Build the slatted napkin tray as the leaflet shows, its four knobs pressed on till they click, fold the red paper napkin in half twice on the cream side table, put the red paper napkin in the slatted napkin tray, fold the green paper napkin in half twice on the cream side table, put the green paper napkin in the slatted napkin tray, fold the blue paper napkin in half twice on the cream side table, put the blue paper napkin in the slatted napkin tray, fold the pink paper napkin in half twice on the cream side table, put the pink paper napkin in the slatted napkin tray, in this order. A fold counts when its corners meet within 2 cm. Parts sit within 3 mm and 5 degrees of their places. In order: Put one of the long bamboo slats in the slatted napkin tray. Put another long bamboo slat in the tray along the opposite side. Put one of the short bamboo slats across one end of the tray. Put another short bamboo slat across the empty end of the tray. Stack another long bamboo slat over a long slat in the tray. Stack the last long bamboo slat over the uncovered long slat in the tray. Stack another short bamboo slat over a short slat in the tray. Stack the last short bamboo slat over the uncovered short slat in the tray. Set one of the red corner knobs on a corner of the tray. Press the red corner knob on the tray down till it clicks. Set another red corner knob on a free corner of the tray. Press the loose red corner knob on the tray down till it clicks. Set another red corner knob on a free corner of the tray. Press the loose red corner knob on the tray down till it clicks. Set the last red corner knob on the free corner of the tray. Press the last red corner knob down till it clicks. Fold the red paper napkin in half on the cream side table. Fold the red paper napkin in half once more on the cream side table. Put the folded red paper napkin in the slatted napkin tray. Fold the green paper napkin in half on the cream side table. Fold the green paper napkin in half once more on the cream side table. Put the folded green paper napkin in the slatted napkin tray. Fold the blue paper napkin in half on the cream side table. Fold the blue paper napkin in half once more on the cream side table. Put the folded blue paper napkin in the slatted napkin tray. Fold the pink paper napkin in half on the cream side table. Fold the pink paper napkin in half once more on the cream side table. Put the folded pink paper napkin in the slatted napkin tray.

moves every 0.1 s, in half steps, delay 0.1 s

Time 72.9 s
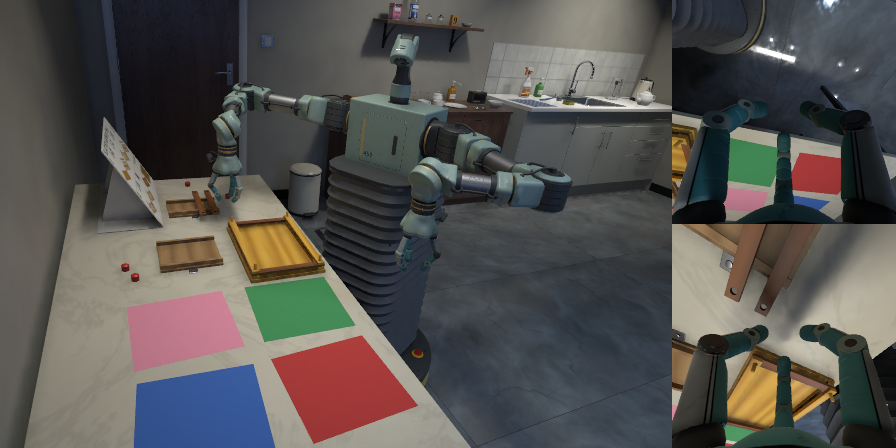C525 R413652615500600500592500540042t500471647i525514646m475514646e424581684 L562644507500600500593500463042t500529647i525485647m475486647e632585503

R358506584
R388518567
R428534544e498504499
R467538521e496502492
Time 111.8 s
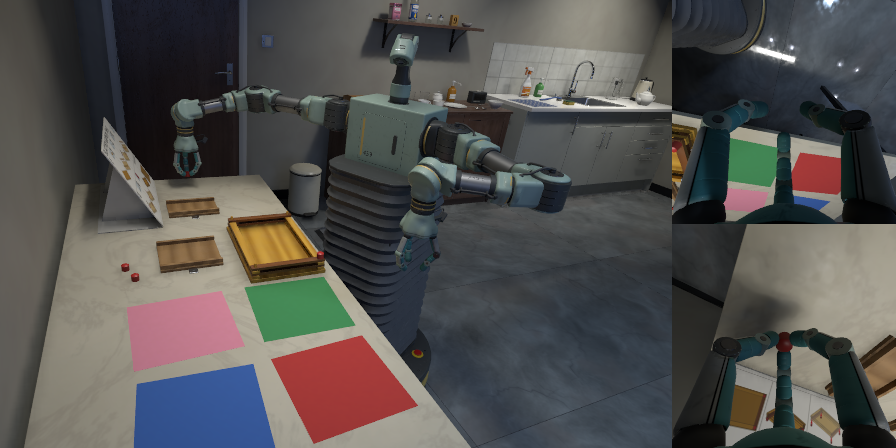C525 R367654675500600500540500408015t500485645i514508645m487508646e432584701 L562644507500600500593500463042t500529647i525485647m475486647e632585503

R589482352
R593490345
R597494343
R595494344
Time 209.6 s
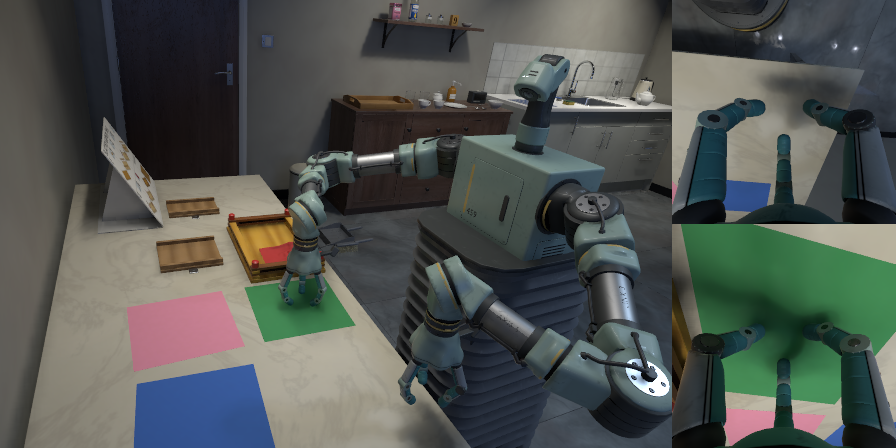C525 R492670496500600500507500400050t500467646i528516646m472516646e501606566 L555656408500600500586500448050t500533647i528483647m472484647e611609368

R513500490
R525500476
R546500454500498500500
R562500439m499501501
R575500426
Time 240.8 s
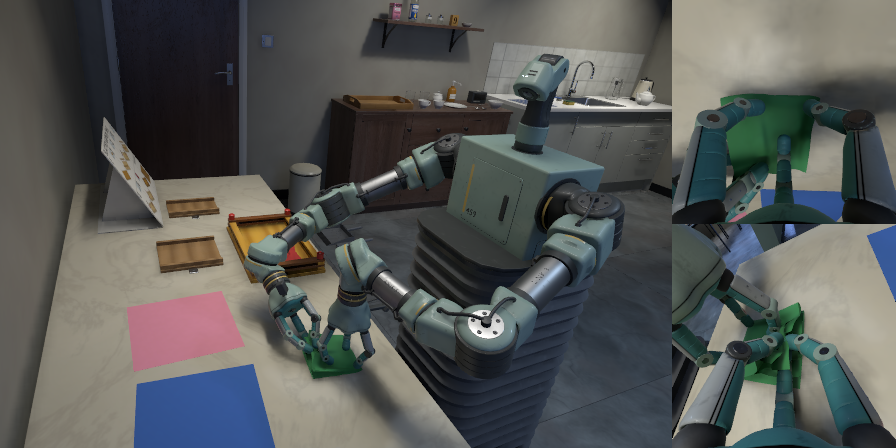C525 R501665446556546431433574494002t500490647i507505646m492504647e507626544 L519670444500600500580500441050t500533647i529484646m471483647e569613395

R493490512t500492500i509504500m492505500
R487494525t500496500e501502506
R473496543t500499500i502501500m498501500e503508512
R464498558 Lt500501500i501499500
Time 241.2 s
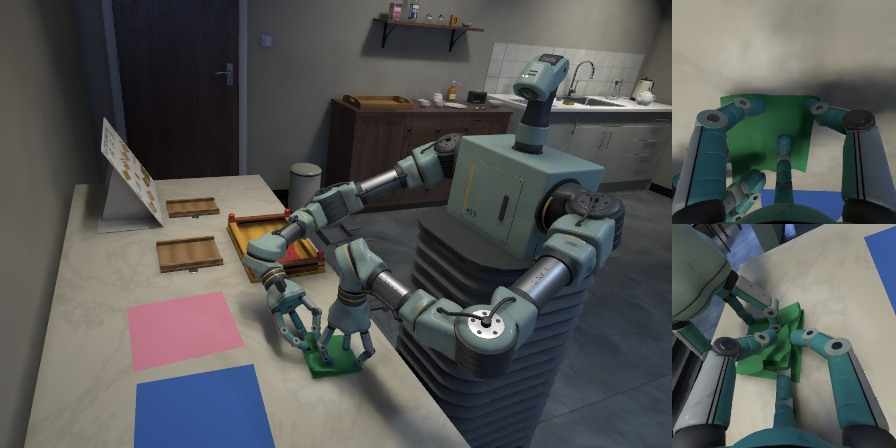C525 R498664449556546431433574494019t500483646i515509646m485509646e507626546 L519670444500600500580500441050t500533647i529484646m471483647e569613395

R457490568
R458480571t500495500i504502500m496502500e497496528 Lm499500500
R468444563501500506500t500487500i511506500m489507500
R485416554500498513500t500484500i514508500m486508500 L503498500
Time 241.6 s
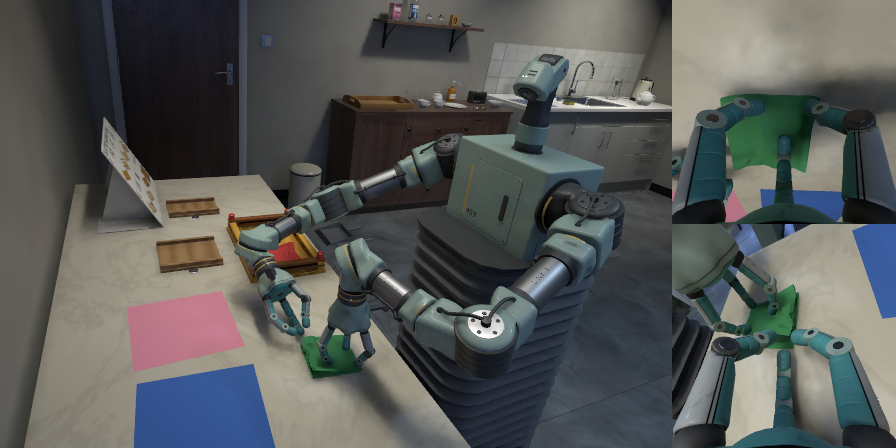C525 R491662460555546430432573494027t500478647i518511646m481511646e507625552 L519670444500600500580500441050t500533647i529483646m471484646e569613395

R516418546502496534500 L503480500
R542444544504494552500 L503462500t500501500i502499501m498499501
R568476543505490571500 L500446500500512500500t500505499i504498500m496497500
R583492546507488582500 L494442501500532500500t500504500i503498500m497498500
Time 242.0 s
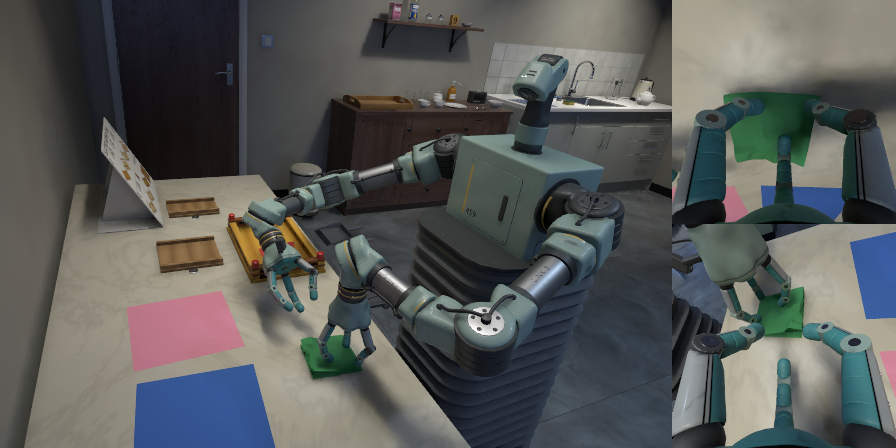C525 R495652468544560433416555494051t500466647i529517646m471517646e506620568 L519665444500600500580500440054t500535647i531482647m470483647e569610394

R591498545507482588500e516488579 L489454502500554500500
R596502546506476589500 L483470503500572500500
R592502543504466585500 L480484503500582500500e489518522
R588504543499456582500 L480492503500586500500i501500500m499499500e489526524
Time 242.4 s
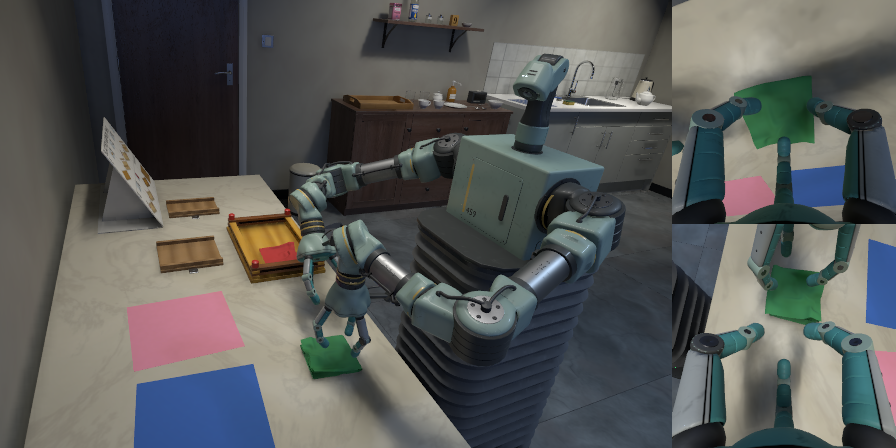C525 R509653475517578439402509484052t500466647i529517646m471517646e509618580 L516660444500600500554500416059t500538647i532481647m468481647e566608396

R579504541494446572500 L480492503500588500500t500508500i507496500m493496500e492530524
R570504537487436565500 L480494503500588500500
R561504535481428556500 L479500502499582502500
R556504532478424551500 L477512501500572500500
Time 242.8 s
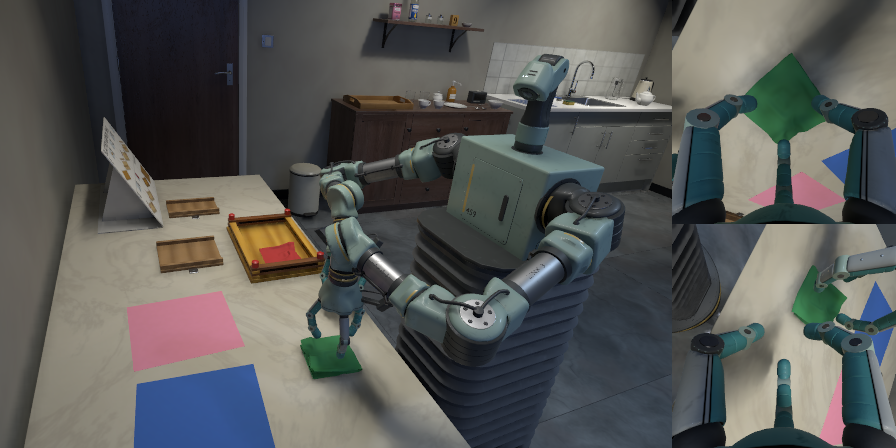C525 R520654482506578438417470454052t500466647i529517646m471517646e513620587 L513659445501600500508500400073t500545647i538478647m462478647e565612400

R552504531476424549500 L477528498502550501500
R553504529473426550500 L478546493502528501500
R551504528471428553500 L482554491
R551504528470430555500 L484550491499504502500
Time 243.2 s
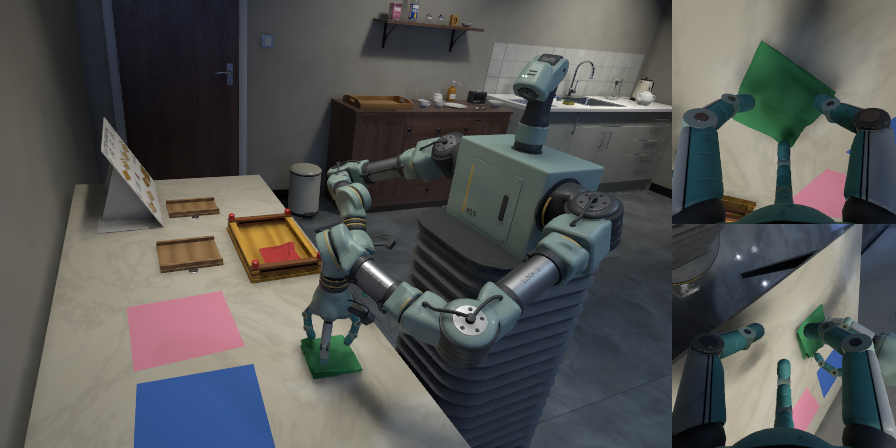C525 R530655487513570430460439431052t500466647i529517646m471517646e519621597 L508667444500600501485501401075t500546647i539477647m461477647e565618404

R551504528468432556500 L489532494
R549504528470436555500 L495516496499500502500
R542504524473446547500 L504504501500492500500
R533502517477460538500 L514500501500484500500
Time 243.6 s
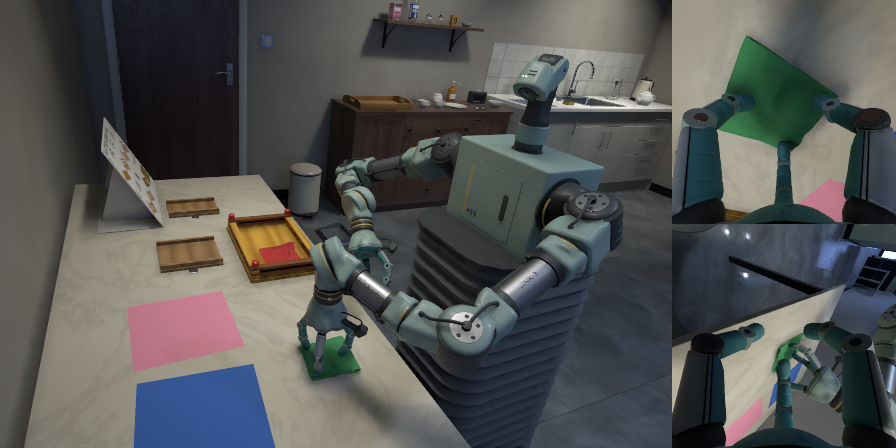C525 R537656491518563425500424435052t500466647i529517646m471517646e525621605 L507670444500600500485500401074t500546647i539477646m461478646e565621405

R521502508485474524500 L526500502500468500500e510504490
R512500504 L538500503500452500500e517504480
R507498500496494505500 L549500504500438500500
L555500506500430500500
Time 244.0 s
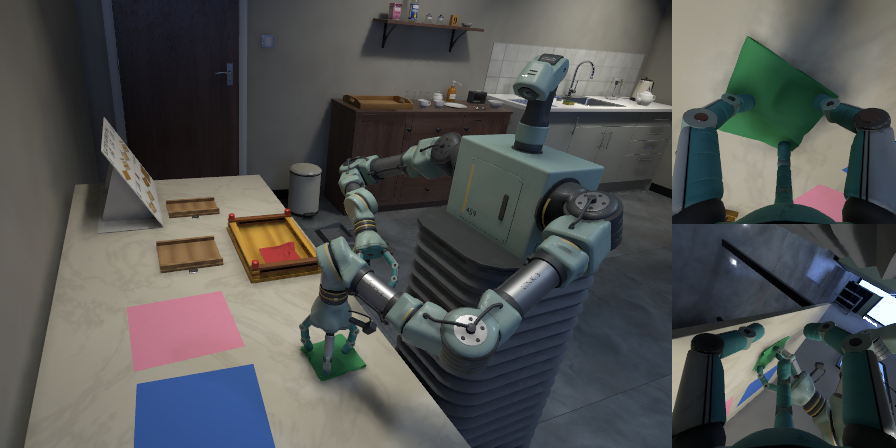C525 R539656493521560423515420442052t500466647i529517646m471517646e527620608 L511670444500600500508500400075t500546647i539478646m461477646e568621402

L561500508500426500500
L564500510500424500500
L566500512498424499500
L565500513500424497500e517488473
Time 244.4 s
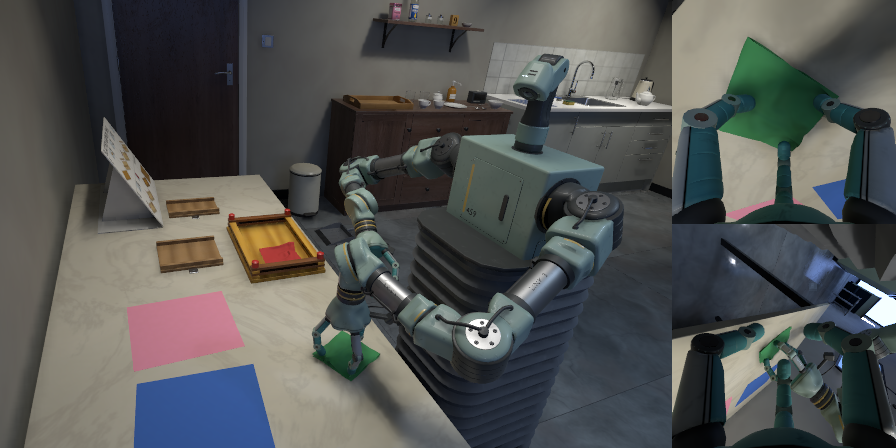C525 R539656492521560423515420442052t500466647i529517646m471517646e528621608 L521670446499600500547500412074t500546647i539478646m461477647e571618396

L566500514501424498500i502499501
L568500516501422498500
L570500517500422500500
L569500518498422499500
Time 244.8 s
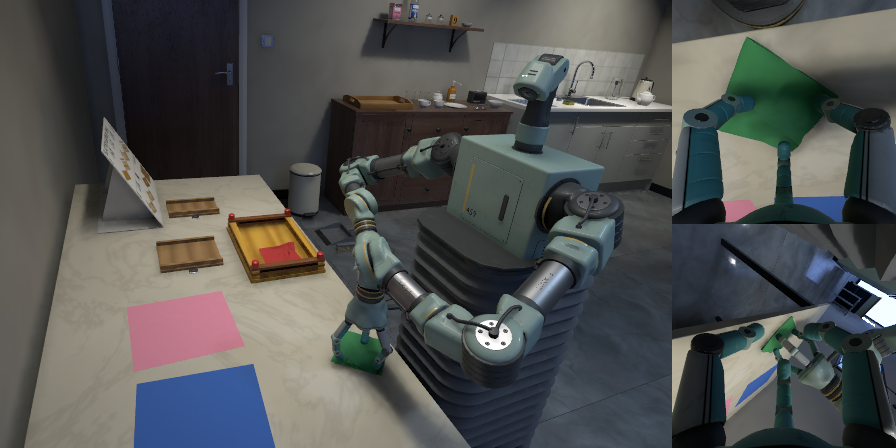C525 R539656492521560423515420442052t500466647i529517646m471517646e528620608 L531670448499600500580500440075t500546647i539477647m461477647e573616392

L566500519500426497500e508488486
L563500519501430498500
L554500518501440498500
L544500515500452500500
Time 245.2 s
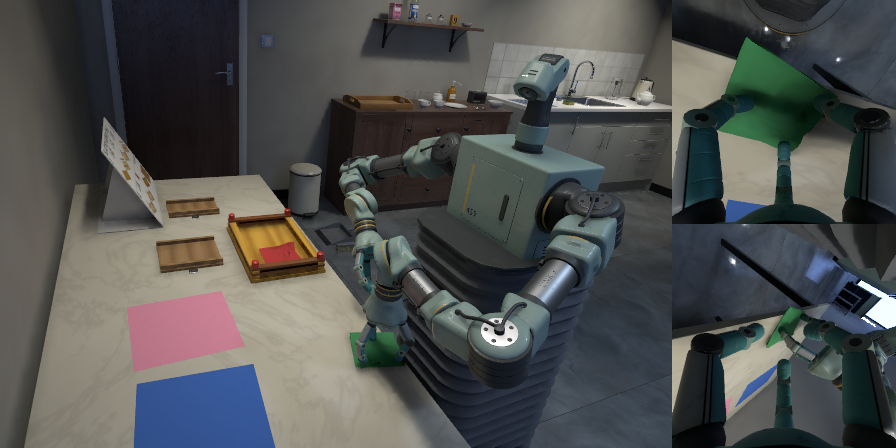C525 R539656492521560423515420442052t500466647i529517646m471517646e528620608 L541670452500600500597501475075t500546647i539476647m461477647e575614390

R507500488 L530500510498470499500i502501500
R514504471 L516500505498484499500
R526516445502502501500 L510490500
R538528419502506501500 L506474495t500499500i501501500
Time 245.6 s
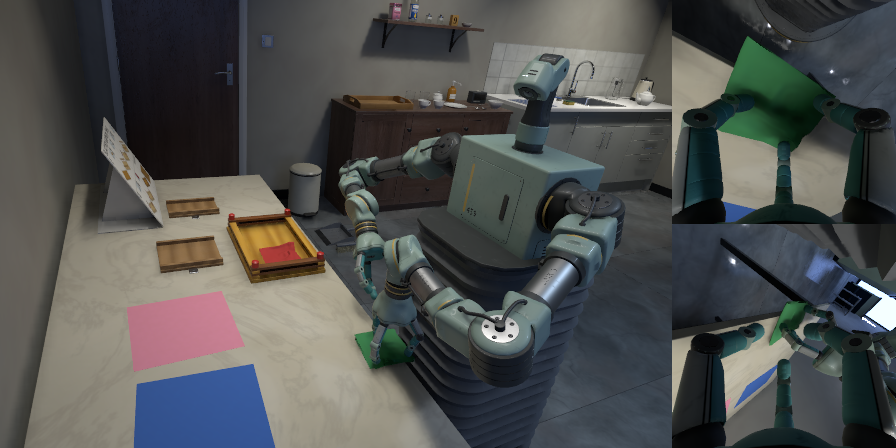C525 R541657489520560423515420442052t500466647i529517646m471517646e527624604 L544670453500600500599500489075t500546647i540477647m461477647e574612390

R537544416502516501500 L508454479501506498500t500491500i492505500m508505500
R528556429500530500500 L512440457500516500500t500488500i489505500m510506500
R514558454500536500500 L517442426500528500500i489505500m509505500e550468445
R507552473500534500500 L523454398500540500500t500496499i495502499m505503499
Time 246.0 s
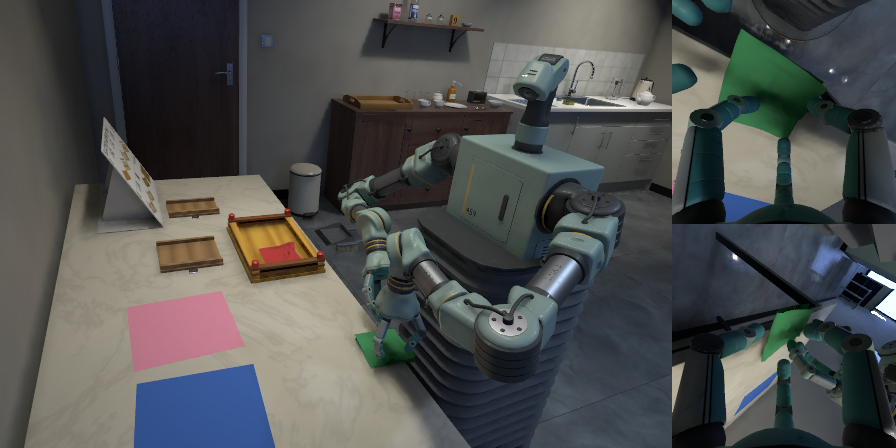C525 R545666477511561421508420440052t500466647i529517646m471517646e531641592 L545662447500600500598500482056t500535647i532482647m469482647e576605385

R502534487500522500500 L524466381500548500500t500498500i497502500m503501500
R501518496500512500500 L524476376500550500500t500497499i496502499m504502499
L520480393500544500500t500494499i493504498m507504498
L516486417500534500500t500500501i500501500m500500501
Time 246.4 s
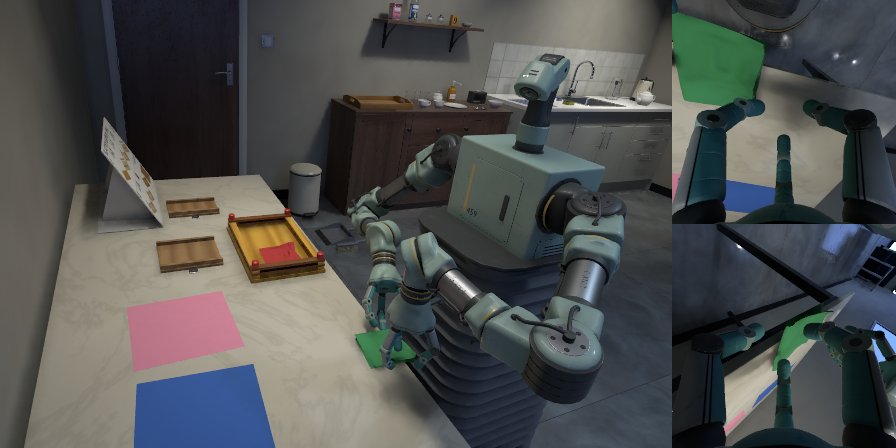C525 R545670475503561420502420439052t500466647i529517646m471517646e537647591 L549657426500600500589500454043t500530646i525485645m475485645e593604373

R502498501 L511490448498522499500t500502501i502499501m498499501
L506494475
hold
hold
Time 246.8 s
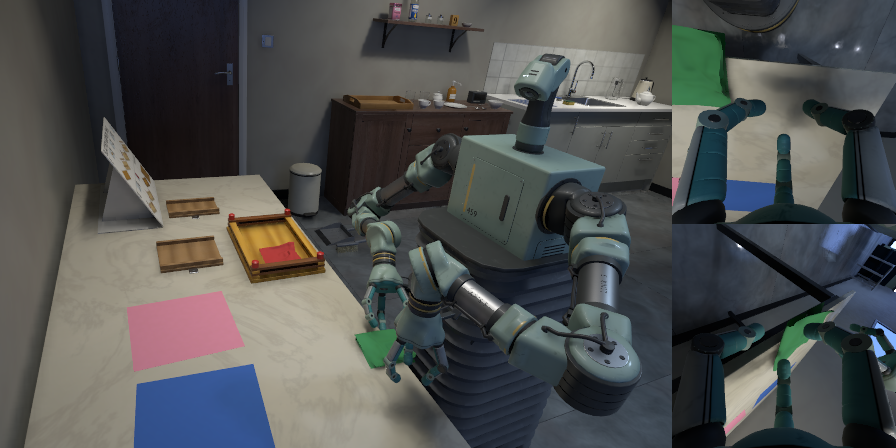C525 R545671475503561420502420440052t500466647i529517646m471517646e537647591 L550656421500600500585500448049t500533647i528484647m472484647e598603371

L502496501
hold
R502498497
R505498484 L502498501
R508498469
R512498457
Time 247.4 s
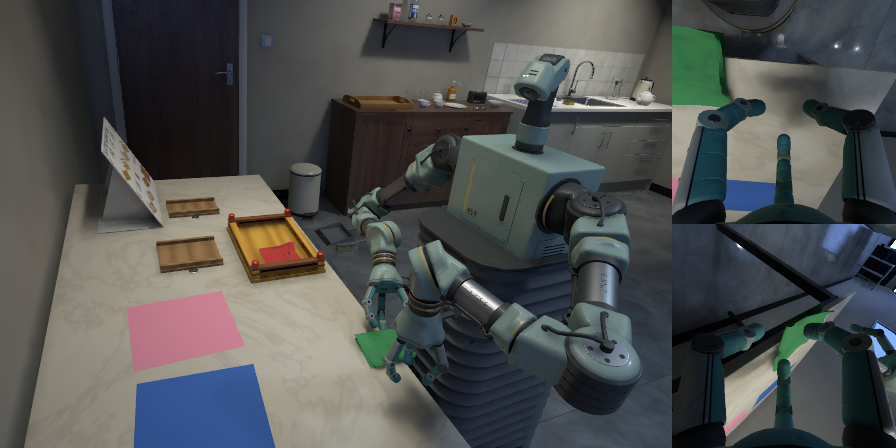C525 R545671474503560420502420440052t500466647i529517646m471517646e536648588 L550656421500600499586499448049t500533647i528484647m472484647e598603371

R516498455t500505500i496498500m504498500
R515496466
Rt500505500i496498500
R508496496t500505500i496498500m504498500
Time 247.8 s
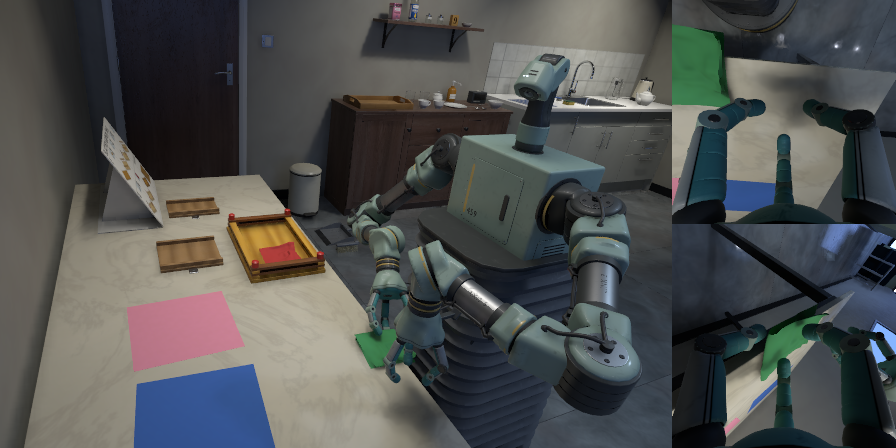C525 R547670467503561420502420440045t500470647i526515646m474515646e537652581 L550656421500600500586499448049t500533647i528484647m472484647e598603371

R506496499t500505500i496498500m504498500
Rt500505500i496498500m504498500
R504496498t500505500i496498500m504498500
R504496498t500505500i496498500m504498500
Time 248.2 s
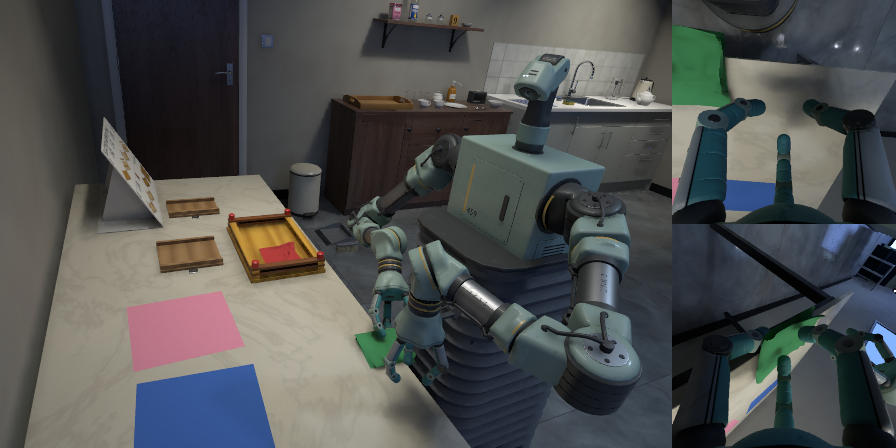C525 R548670466503561420502420439034t500476647i522513646m478513646e537652580 L550656421500600500586499448049t500533647i528484647m472484647e598603371

R506496499t500505500i496498500m504498500
Rt500505500i496497500m504498500
R503496502t500505500i496497500m504498500
R502496504t500505500i496497500m504497500
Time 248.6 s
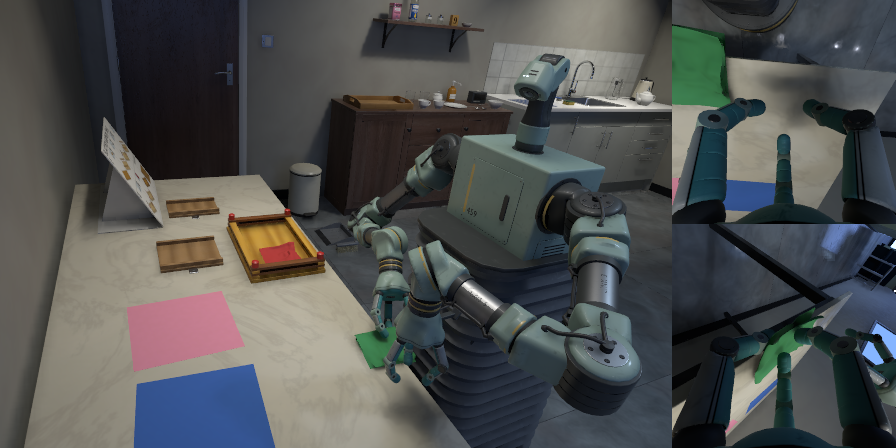C525 R548670466503561420502420439023t500483647i518510646m482511646e537653580 L550656421500600500586500448049t500533647i528484647m472484647e598603371

R501496506t500505500i496498500m504497500
R500496507t500505500i496498500m504497500
Rt500505500i496498500m504498500
R499496504t500505500i496498500m504498500
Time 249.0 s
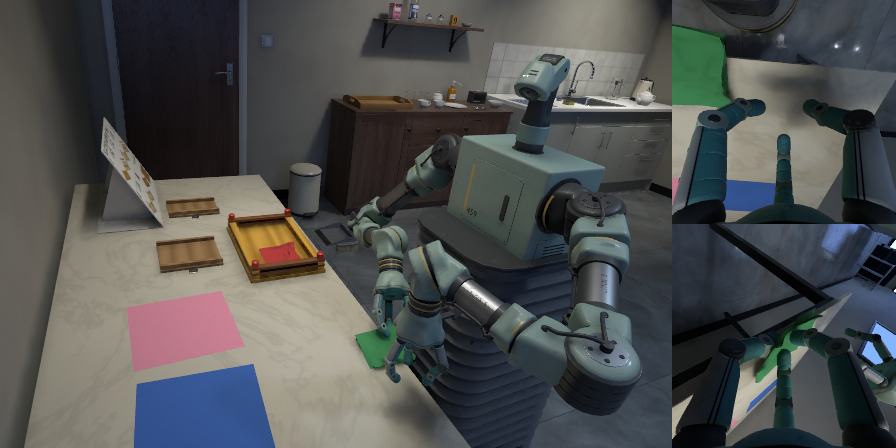C525 R548670467503561420502420439012t500489647i513508647m487508647e537652581 L550656421500600500586500448049t500533647i528484647m472484647e598603371

R499498504t500505500i496497500m504498500
R498496506t500505500i496497500m504497500
Rt500505500i495497500m504497500
Rt500506499i495497499m505497499
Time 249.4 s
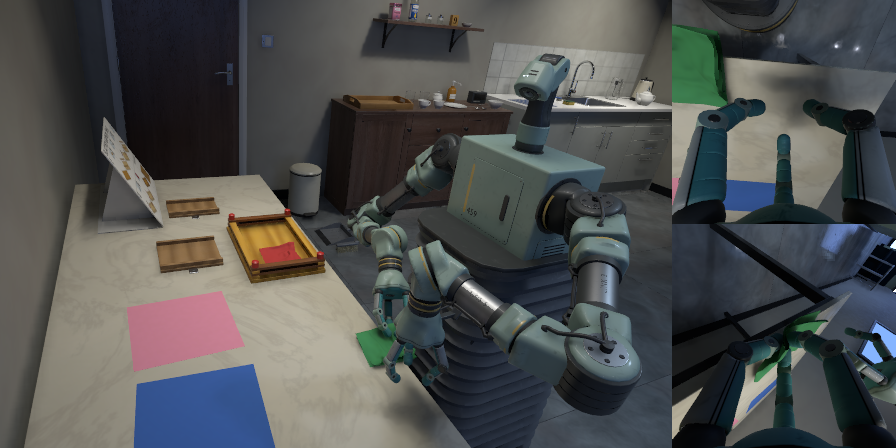C525 R548670467503561420502420440004t500493648i510506647m490506647e537652581 L550656421500600500586500448049t500533647i528484647m472484647e598603371

Rt500503499i494496499m506496499
Ri493495498
Rt500506497i495496497m504497497
Rt500511495i491494494m509495494
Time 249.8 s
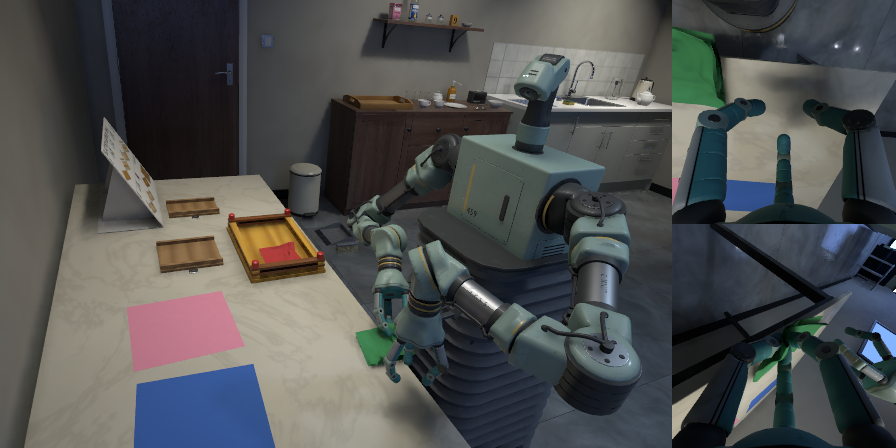C525 R548669467503560420502420440003t500493649i508506649m491506648e536652581 L550656421500600500586500448049t500533647i528484647m472484647e598603371

Rt500512495i490493494m510494494
Ri490492494
R500498503
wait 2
R500498503
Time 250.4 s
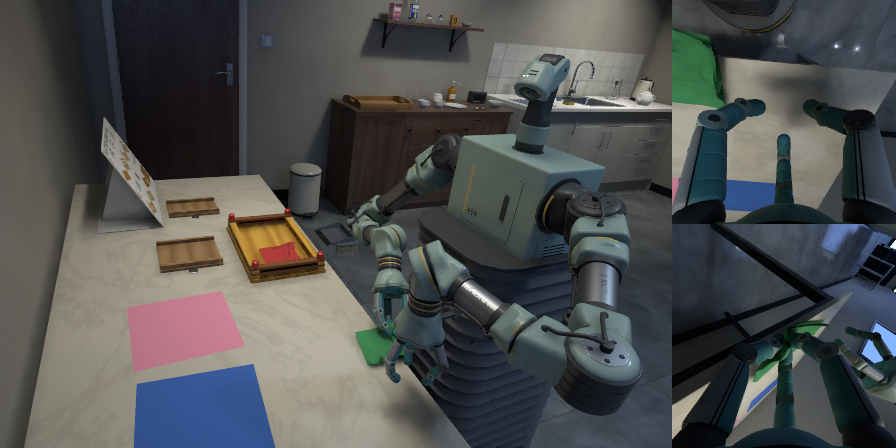C525 R547669468503561420502420440002t500494649i508507649m492507648e536652582 L550656421500600500586499448049t500533647i528484647m472484647e598603371

hold
hold
hold
R494476501499496502500
R484454501499490502500e459472492
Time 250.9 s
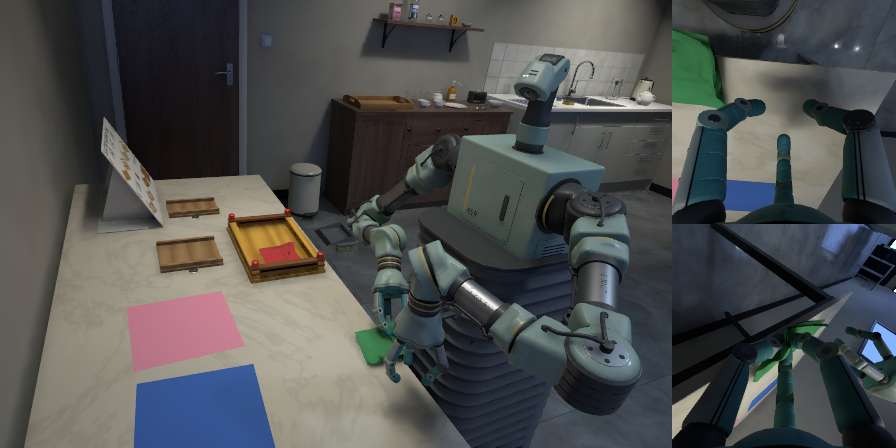C525 R547669468503561420502420440002t500494649i508507649m492507648e536651582 L550656421500600500586500448049t500533647i528484647m472484647e598603371

R470428500499486502500e433448490
R460414503500484500500e420430491
R443404510502490501500e417414498
R428400516503496500500
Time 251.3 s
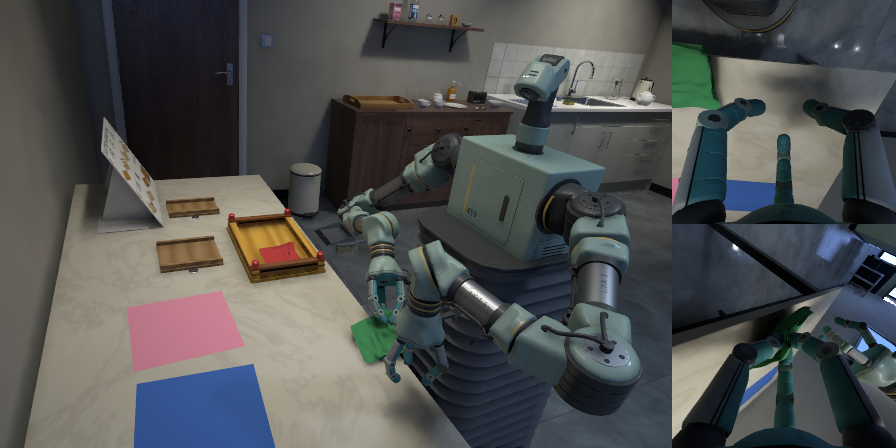C525 R541657468509560421507420440002t500494649i508507649m492507648e525642581 L550656421500600500586499448049t500533647i528484647m472484647e598603371

R411402526504506501500
R399406535504510501500
R392418552504514501500
R389430570503512500500
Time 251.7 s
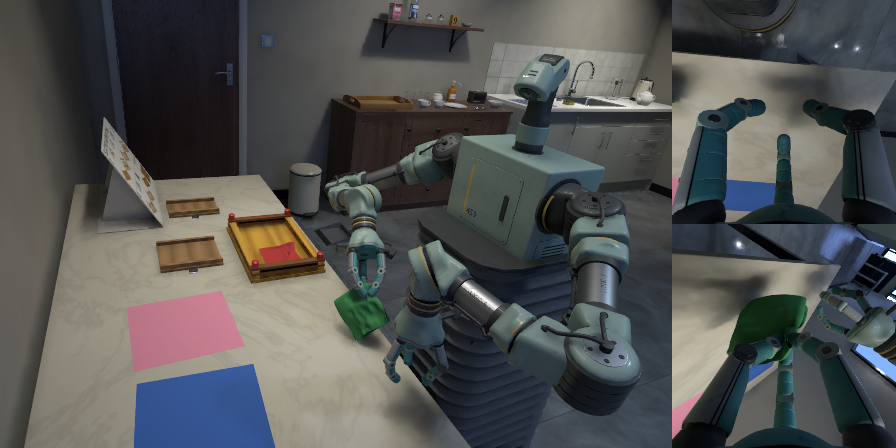C525 R523640475504563422504422437002t500494649i508507649m492507648e515625586 L550656421500600500586500448049t500533647i528484647m472484647e598603371

R392452592
R398470611500506500500
R404486626502502501500
R407494633
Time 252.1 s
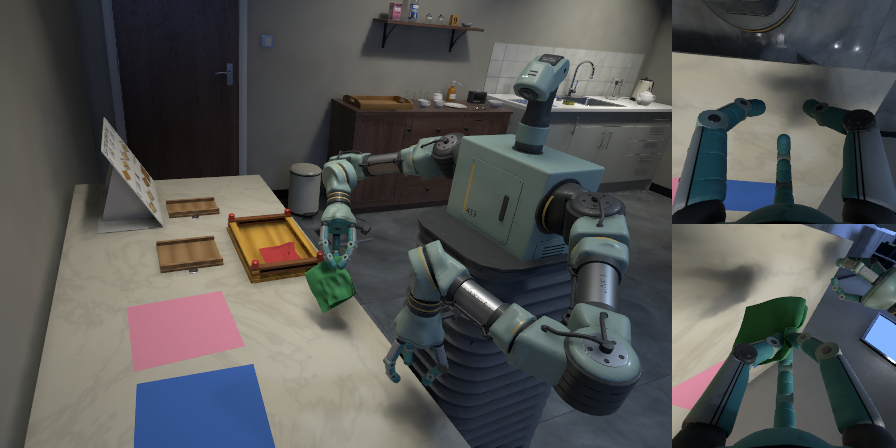C525 R508636490502563423502423437002t500494649i508507649m492507648e519611604 L550656421500600500586499448049t500533647i528484647m472484647e598603371

R409498634
R410500632
R410500632
R412502629502500501500
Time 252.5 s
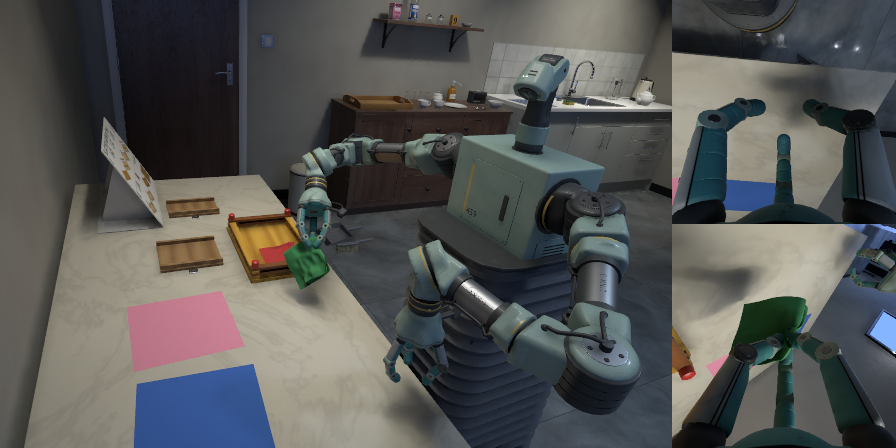C525 R492636512502564423502423436002t500494649i508507649m492507648e528602617 L550656421500600500586499448049t500533647i528484647m472484647e598603371

R424512620
R436524607
R453544590
R467556578
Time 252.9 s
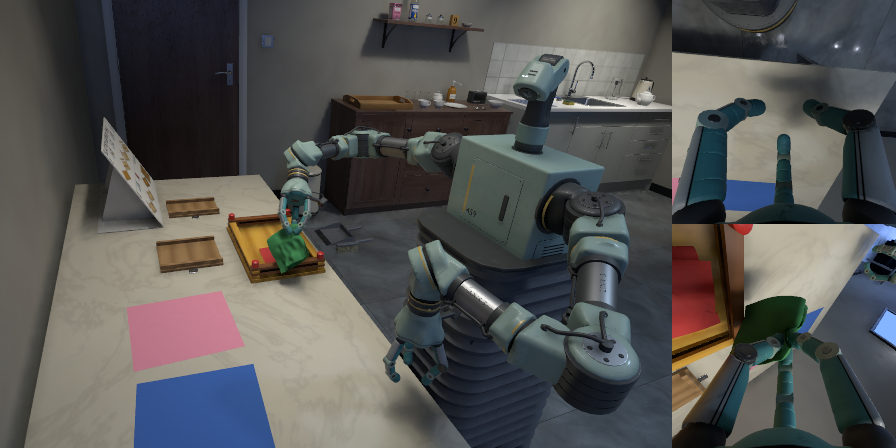C525 R480639531502564423502423436002t500494649i508507649m492507648e533598622 L550656421500600499586499448049t500533647i528484647m472484647e598603371

R480562567503500500500
R489556562
R496548556506500499500
R502542554507500500500
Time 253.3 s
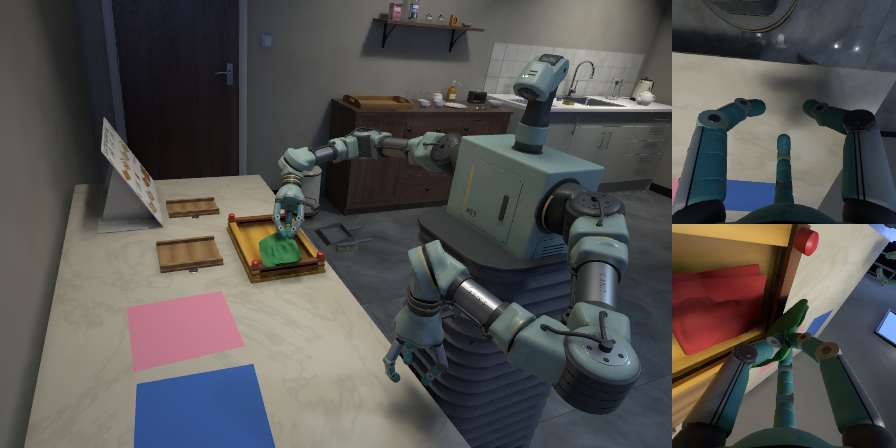C525 R477650542502565424502424435002t500494649i508507649m492507648e535599624 L550656421500600499586499448049t500533647i528484647m472484647e598603371

R505540554509500502500
R505540554509500502500
R505536551
R504530545507500500500
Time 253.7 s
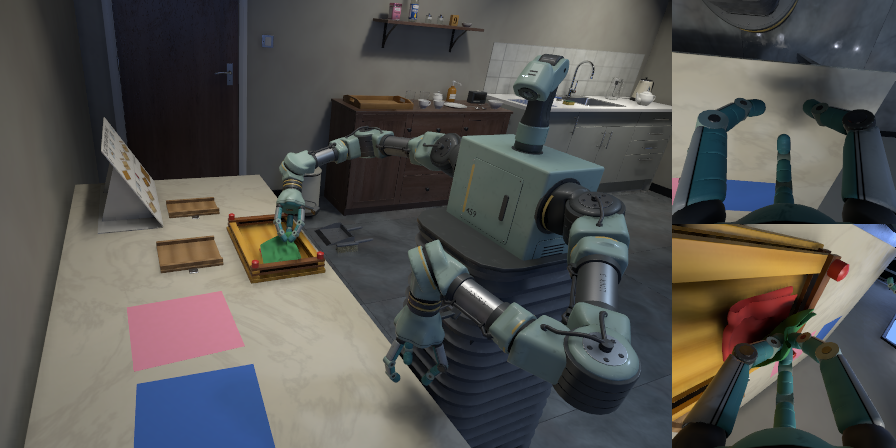C525 R477657551502568427502427432002t500494649i508507649m492507648e537598625 L550656421500600499586499448049t500533647i528484647m472484647e598603371

R505520531504500501500
hold
hold
hold
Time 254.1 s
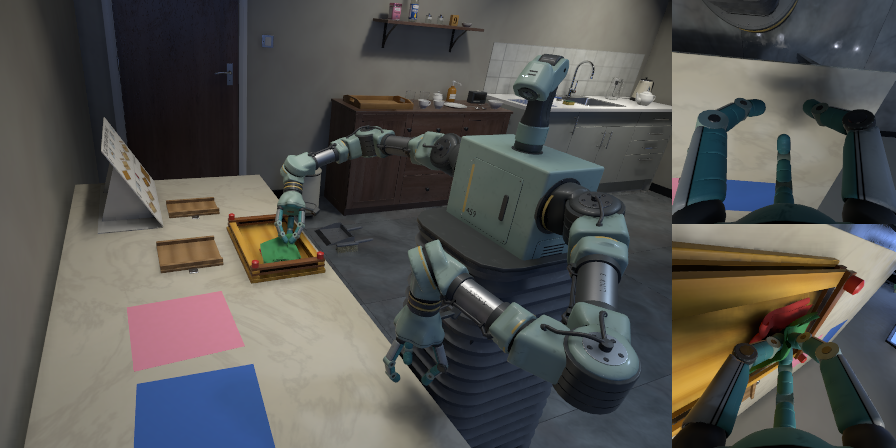C525 R478660555502569428502428431002t500494649i508507649m492507648e538598626 L550656421500600499586499448049t500533647i528484647m472484647e598603371

hold
hold
hold
R505496496
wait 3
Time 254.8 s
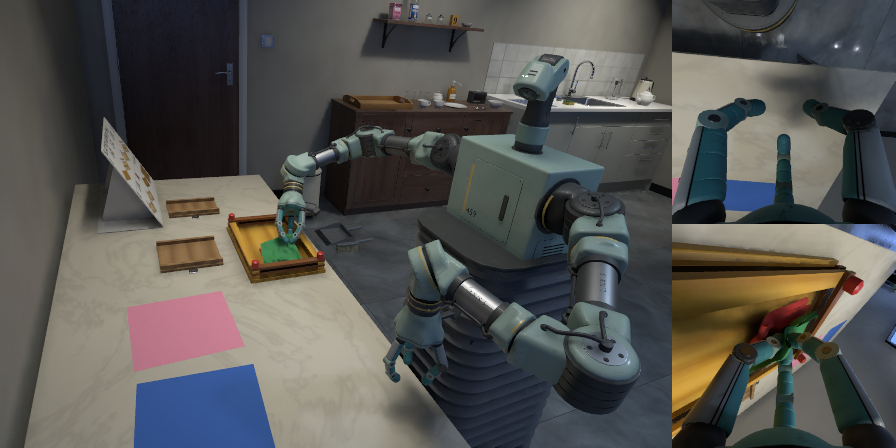C525 R478659554502569428502428431002t500494649i508507649m492507648e538598626 L550656421500600499586499448049t500533647i528484647m472484647e598603371

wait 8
R503494500 L480500493500502503500
R503490500t500505496i494494495m506494495 L452500487499504504500e479518515
R503488500t500495498i502499497m498499498 L409504478498508509500
R502486501t500487498i508502498m492503498 L375506470497510510500
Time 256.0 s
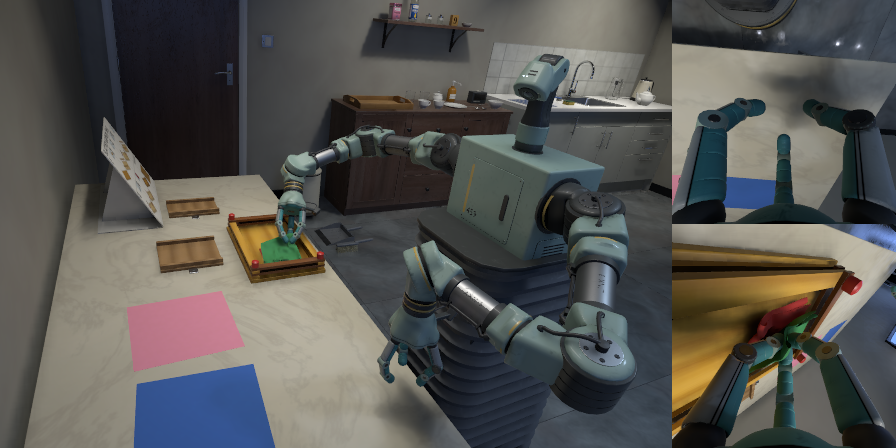C525 R478659554502569428502428431003t500493648i508506647m491506647e538597626 L543656420498600499585501447049t500533647i528484647m472484647e595605372

R507488515t500486499i509504499m491504499 L350508464496512512500
R513484530 L339508463495512514500e419532559
R519470539t500496500 L335508460494512515500e413534570
R519454539 L334508459494512515500
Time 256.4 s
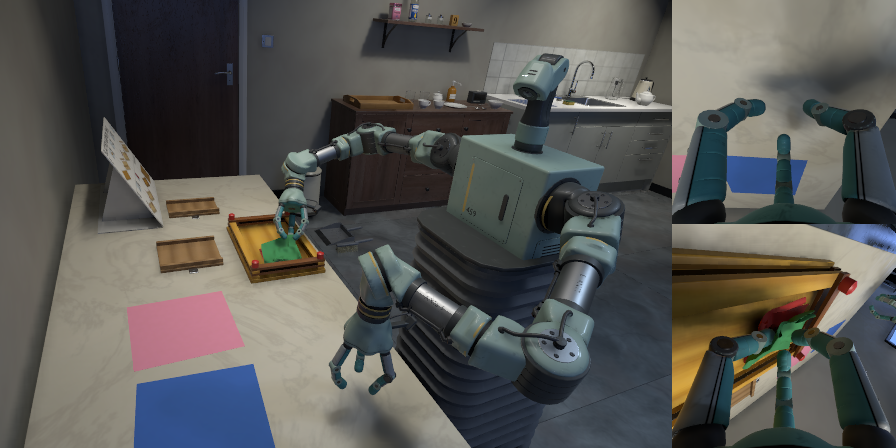C525 R479657558502569428502428431024t500479647i517510646m483510646e540593628 L517658414492600498581505441050t500533647i528484647m472484647e583609381

R516442529 L334508459494512515500
R514442518t500496500i504502500m496502500 L335508460494512515500
R518458493503498500500t500488500i511506500m489506500 L349508463494512515500
R523476472506498502500 L363506466494512515500
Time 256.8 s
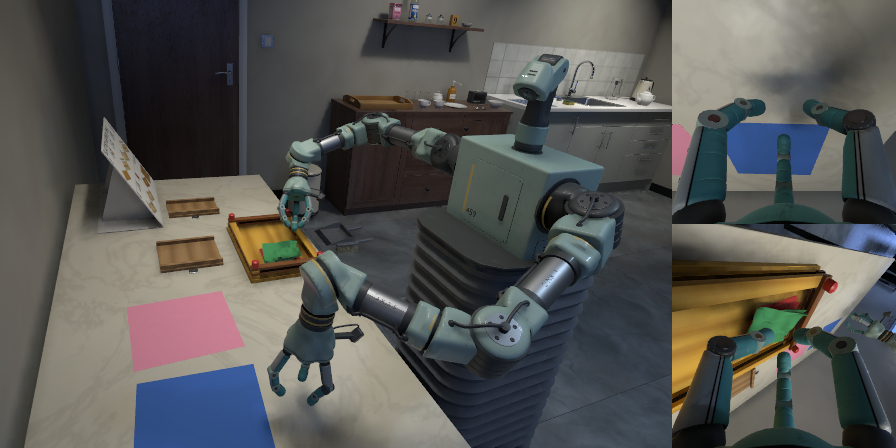C525 R481648562502570428502428430033t500475647i521512646m479512646e543586630 L490660407485599496576509436050t500533647i528484647m472484647e567611396

R536492442510494503500t500492500 L387506471493510512500
R553498408518492503500 L412508477494508511500
R572500376522488504500 L442508484
R583500355526486505500 L470504490
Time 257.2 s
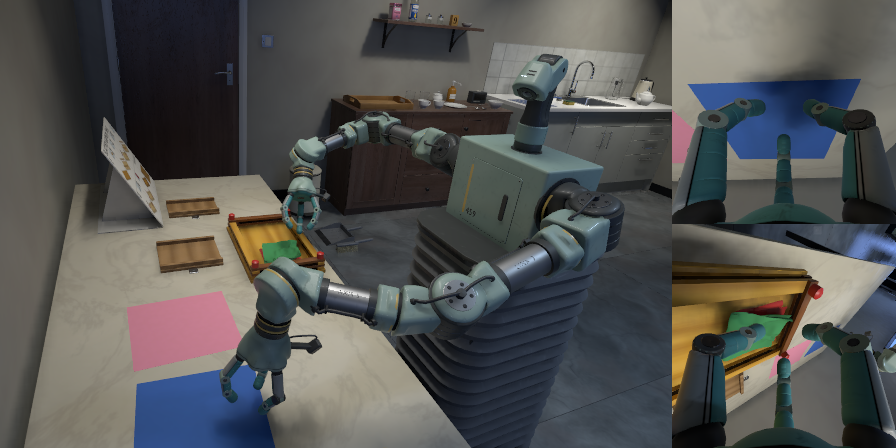C525 R488648549504576435506434425049t500467647i528516647m472516646e541588629 L473662404480598495572511432050t500533647i528484647m472484647e556605410

R587500345526484505500
R587500343528484503500 L500496497498500503500
R584500346528484503500
R581500351528486503500
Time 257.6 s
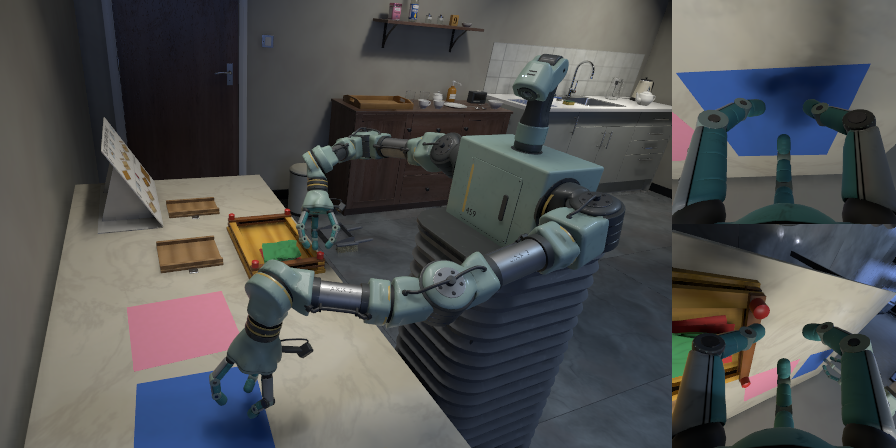C525 R502649524508585448515447417050t500467647i528516647m472516646e529604618 L471662403478597494572511431050t500533647i528484647m472484647e554604412

R572502369523488502500
R555508402518490503500
R537510440
R520508473
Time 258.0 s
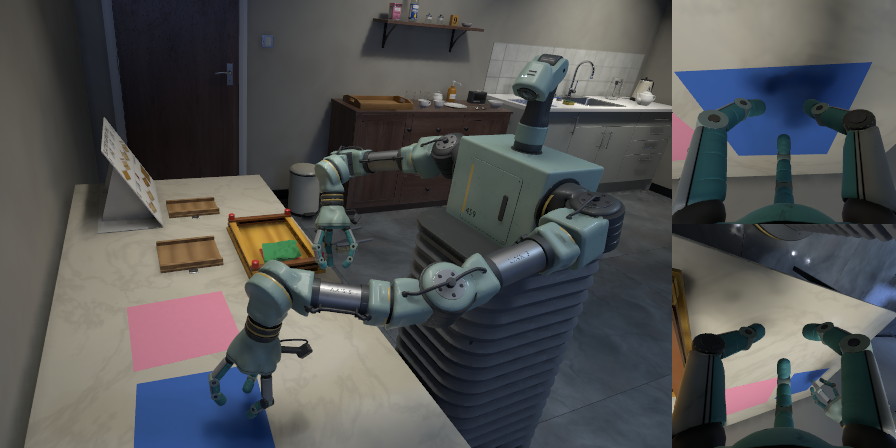C525 R512650506509590458522457412050t500467647i528516647m472516646e516612599 L471663403478597494572511431050t500533647i528484647m472484647e555604412

hold
R506500499501500498500
R503498500
hold
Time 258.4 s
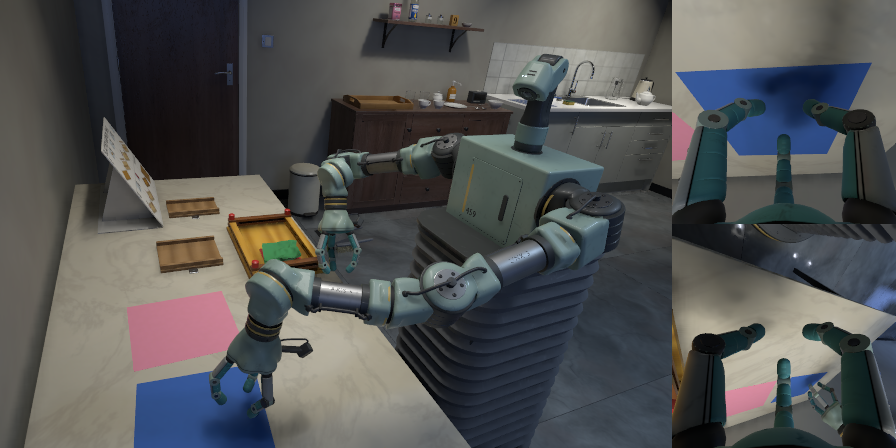C525 R513651505510591459522458412050t500467647i528516647m472516646e515613597 L471662403478597493572511431050t500533647i528484647m472484647e555604412

hold
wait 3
L509494502
R503498500
hold
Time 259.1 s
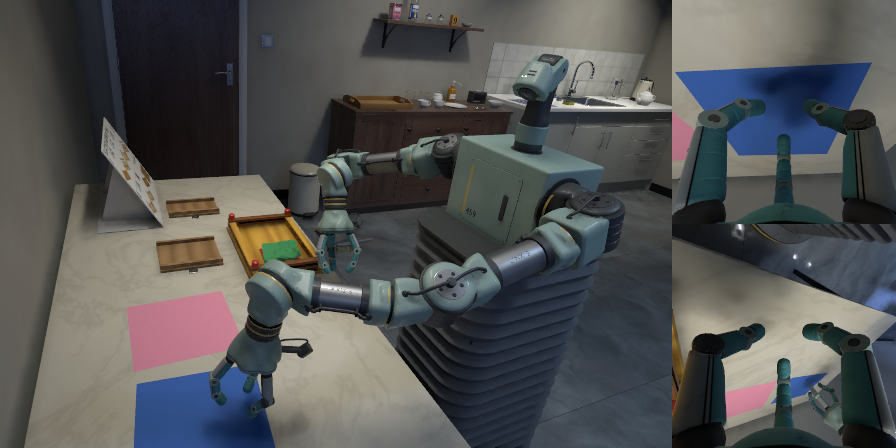C525 R513651505510591459522458412050t500467647i528516647m472516646e515613597 L471662403478597493572511431050t500533647i528484647m472484647e555605412

hold
hold
L506514499
L506528499
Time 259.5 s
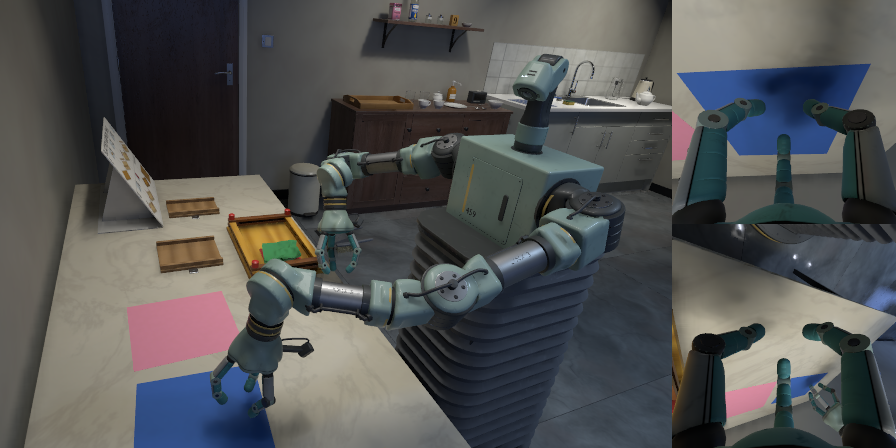C525 R513651505510591459522458412050t500467647i528516647m472516646e515613597 L471663403478597493572511431050t500533647i528484647m472484647e555605411

R503498500 L506540499
L506534499
L506522499
L508510503500500500500
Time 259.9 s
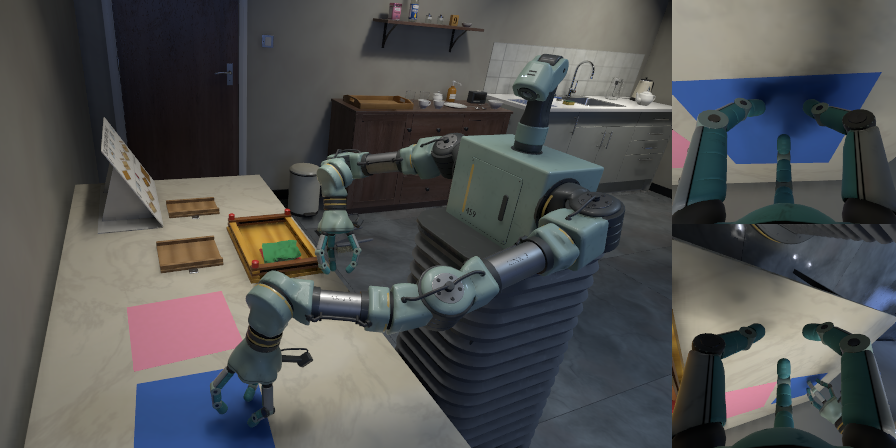C525 R513651505510591459522458412050t500467647i528516647m472516646e515613597 L471669403478597494572511431050t500533647i528484647m472484647e555607413

L521502505500500497500
L537500510502500494500
L560500517504500488500
L578500523506500485500
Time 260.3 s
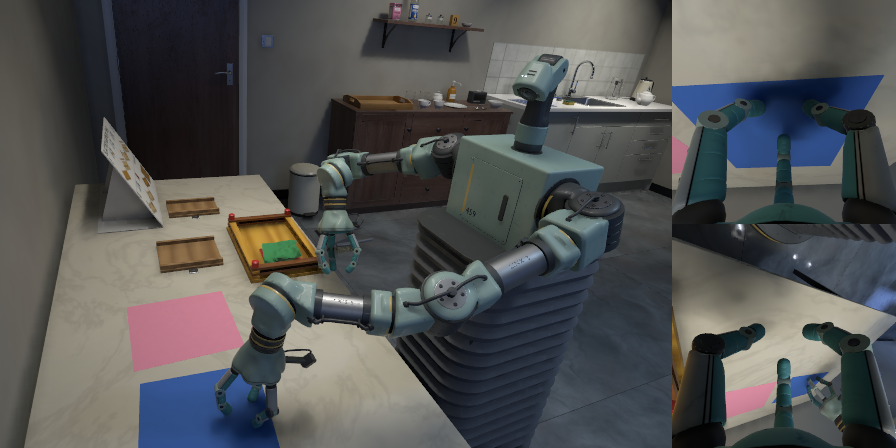C525 R513651505510591459522458412050t500467647i528516647m472516646e515613597 L477669405482598494572509431049t500533647i528483647m472484647e558610410

L590502527506500482500i501500500
L595502526507500480500
L594502527507500480500i502500500
L591502525507500480500
